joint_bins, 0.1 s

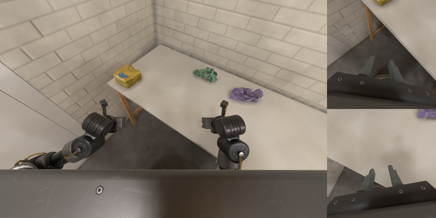R joints -7 -7 4 140 -20 -100 12, 412 -231 961, 53 -1 -85, -1 -100 1, 38. L joints 14 38 -54 140 33 -100 29, 413 229 961, 53 0 -85, 0 -100 0, 40. Torso joints 845. Base. Head 0 57. Camera 121 1 1527, 54 0 -84, 0 -100 0

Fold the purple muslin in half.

128 128 128 128 128 128 128 88 128 128 128 128 128 128 128 93 128 144 128 115 128 128
